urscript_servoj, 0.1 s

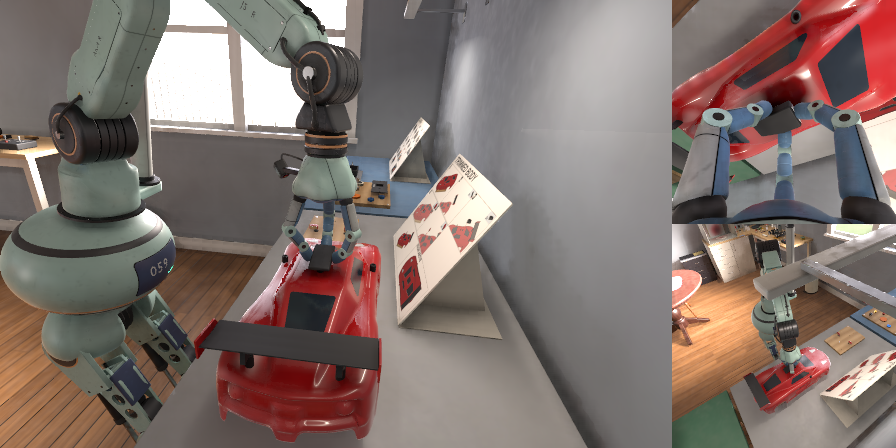R joints 20 26 92 2 54 -51, 490 -187 188, 1 -2 -100, 87 50 0, 30, tips 0 -24 146, 18 11 144, -20 13 146. Torso joints 287. Base. Camera 559 -661 432, -10 92 -38, 99 13 4
servoj([0.3548, 0.4594, 1.6057, 0.0305, 0.9438, -0.8952])
rq_move(201)
set_thumb([0.000, -0.024, 0.146])
set_index([0.018, 0.011, 0.144])
set_middle([-0.020, 0.013, 0.146])
set_torso([0.287])
set_base([0.000, 0.000, 0.0000])

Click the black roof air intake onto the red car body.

servoj([0.3559, 0.4551, 1.6063, 0.0284, 0.9460, -0.8968])
rq_move(195)
set_thumb([0.000, -0.027, 0.146])
set_index([0.020, 0.012, 0.144])
set_middle([-0.023, 0.014, 0.146])
set_base([0.000, 0.000, -0.0001])
